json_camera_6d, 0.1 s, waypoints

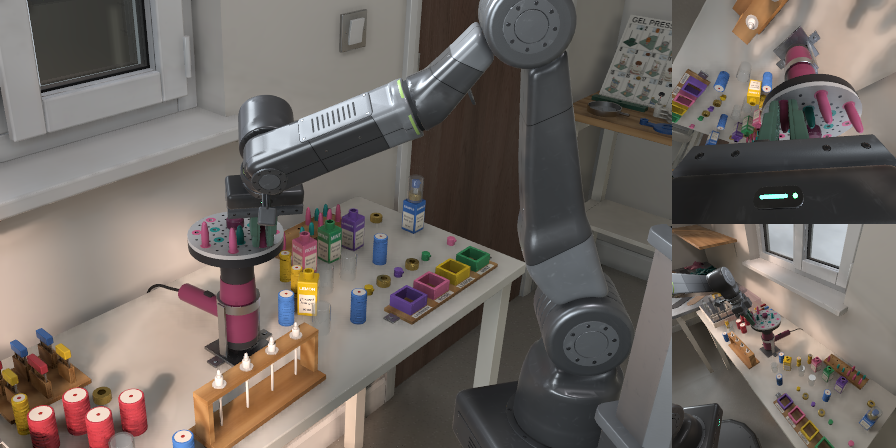R -115 21 1217, -9 66 74, -98 7 -19, 11. Base. Camera 831, 2 -89 -46
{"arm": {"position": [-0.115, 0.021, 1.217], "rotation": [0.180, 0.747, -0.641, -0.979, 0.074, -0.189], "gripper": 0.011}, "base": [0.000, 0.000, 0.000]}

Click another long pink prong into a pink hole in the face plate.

{"arm": {"position": [-0.115, 0.021, 1.217], "rotation": [0.179, 0.741, -0.648, -0.979, 0.070, -0.190], "gripper": 0.021}, "base": [0.000, 0.000, 0.000]}
